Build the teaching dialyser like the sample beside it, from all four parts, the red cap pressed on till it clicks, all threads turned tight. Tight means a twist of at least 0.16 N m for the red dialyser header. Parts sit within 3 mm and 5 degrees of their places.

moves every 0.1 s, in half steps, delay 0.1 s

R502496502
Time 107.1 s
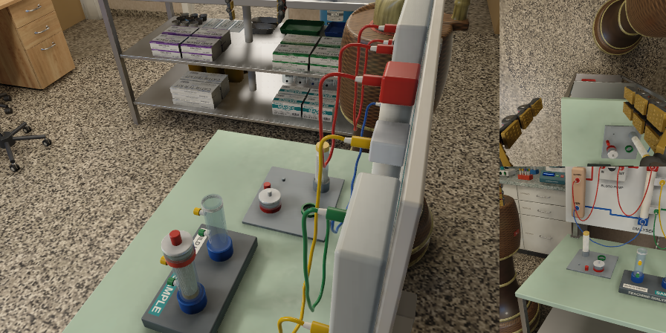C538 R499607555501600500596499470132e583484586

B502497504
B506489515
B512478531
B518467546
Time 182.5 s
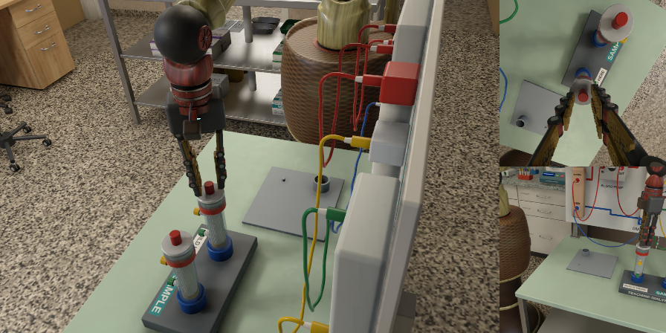C538 R471625402500600502400501491030e520530491

R503442506498500500540
R508418515498500502539
R515414527
R522426540498500500500
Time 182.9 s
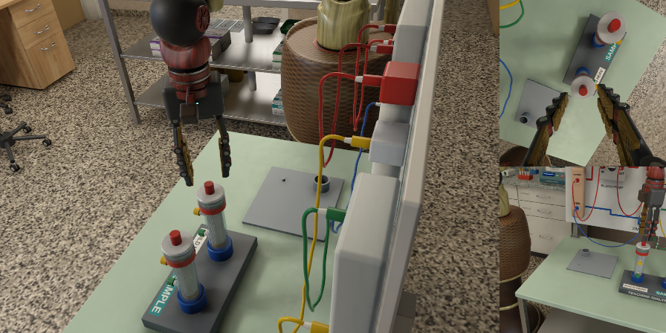C538 R471616403500600501400500491057e521525493

R527448548
R525466544500500500500
R519476532
R510486519500500500500
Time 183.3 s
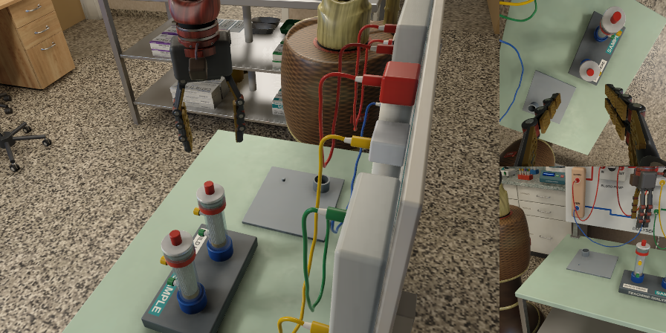C538 R476605411499600500400499491079e526514502

hold
hold
hold
hold
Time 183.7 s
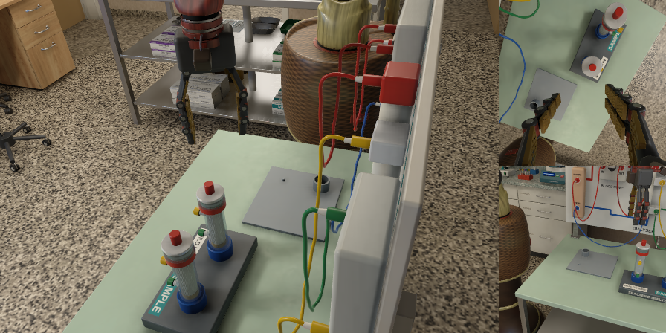C538 R477603413499600500400499491079e527511504

hold
hold
hold
hold
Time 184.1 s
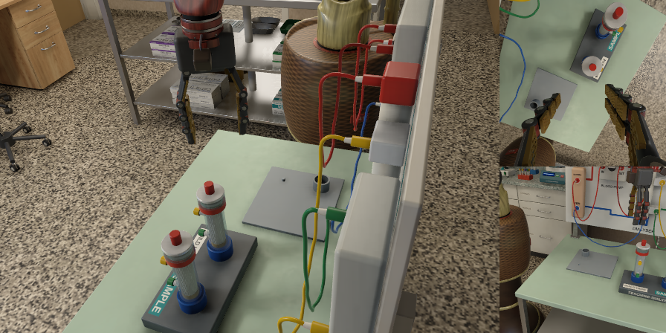C538 R477603413500600500400500491079e527511504

hold
hold
hold
hold
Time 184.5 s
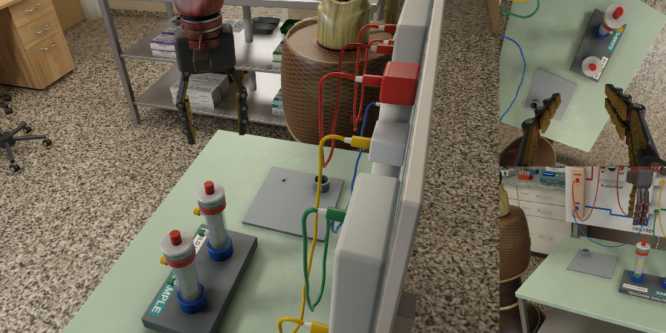C538 R477603413500600500400500491079e527511504

hold
hold
hold
hold
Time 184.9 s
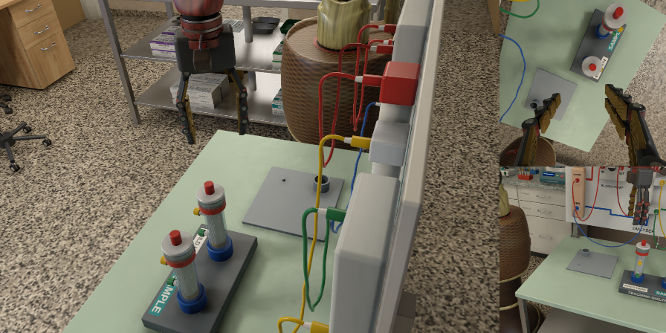C538 R477603413500600500400500491079e527511504

done
